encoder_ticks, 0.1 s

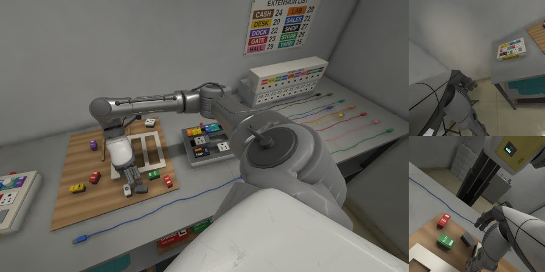R joints 52 49 -50 105 109 -97 -86, 508 -185 99, -1 0 -100, -87 50 1, 75, tips 11 5 133, 26 96 135, 7 96 135, -11 43 71. L joints 36 138 -59 133 103 -19 18, 406 563 309, 0 0 -100, -100 0 0, 104, tips 9 10 133, 25 -112 135, 6 -113 135, -11 -113 131. Torso joints 782. Base. Head -52 46. Camera 103 -63 642, 42 -55 -72, -79 -61 0
2637,2609,1479,3245,3288,941,1065,75,11,5,133,26,96,135,7,96,135,-11,43,71,2452,3615,1372,3559,3219,1827,2255,104,9,10,133,25,-112,135,6,-113,135,-11,-113,131,782,0,0,2048,1451,2570

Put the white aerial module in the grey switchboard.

2657,2548,1459,3215,3257,948,1078,74,11,6,134,26,96,135,7,96,135,-11,44,70,2453,3615,1371,3559,3221,1827,2253,104,9,10,133,25,-112,135,6,-113,135,-11,-113,131,782,0,0,2048,1452,2570
